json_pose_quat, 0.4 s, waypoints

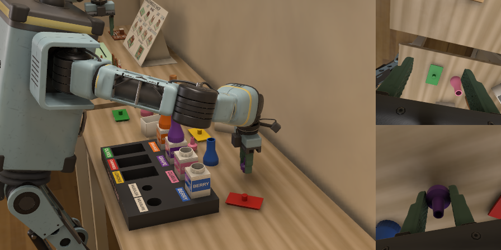R 508 -367 43, 0 -1 -100, -24 -97 1, 31. L 350 435 293, 0 0 -100, 99 -17 0, 71. Base. Camera -287 -1472 829, 43 80 -43, 88 -48 -1
{"right": {"position": [0.508, -0.367, 0.043], "rotation": [0.003, 0.993, -0.121, -0.001], "gripper": 0.031}, "left": {"position": [0.350, 0.435, 0.293], "rotation": [0.002, -0.765, -0.644, 0.001], "gripper": 0.071}, "base": [0.000, 0.000, 0.000]}

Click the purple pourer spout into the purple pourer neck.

{"right": {"position": [0.464, -0.329, 0.125], "rotation": [0.003, 0.993, -0.117, -0.001], "gripper": 0.023}, "left": {"position": [0.349, 0.435, 0.293], "rotation": [0.003, -0.766, -0.643, 0.002]}}
